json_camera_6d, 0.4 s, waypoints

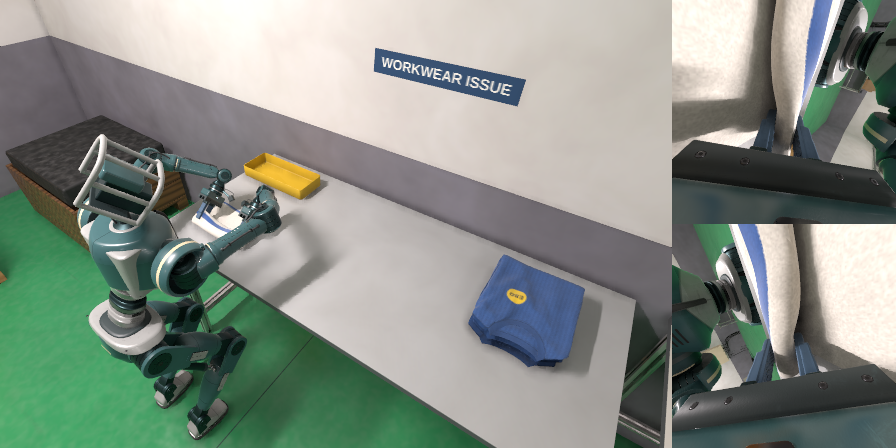R -394 55 1588, -47 87 -12, 33 30 89, 28. L -591 -30 1692, -45 89 -9, -35 -27 -90, 22. Base. Camera 1923, 0 -75 -66
{"right": {"position": [-0.394, 0.055, 1.588], "rotation": [-0.815, -0.382, 0.435, 0.335, 0.303, 0.892], "gripper": 0.028}, "left": {"position": [-0.591, -0.030, 1.692], "rotation": [0.820, 0.375, -0.432, -0.347, -0.273, -0.897], "gripper": 0.022}, "base": [0.000, 0.000, 0.000]}

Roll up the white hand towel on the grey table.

{"right": {"position": [-0.377, 0.029, 1.598], "rotation": [-0.815, -0.379, 0.438, 0.393, 0.193, 0.899], "gripper": 0.037}, "left": {"position": [-0.574, -0.057, 1.701], "rotation": [0.820, 0.378, -0.429, -0.399, -0.159, -0.903], "gripper": 0.036}, "base": [0.000, 0.000, 0.000]}
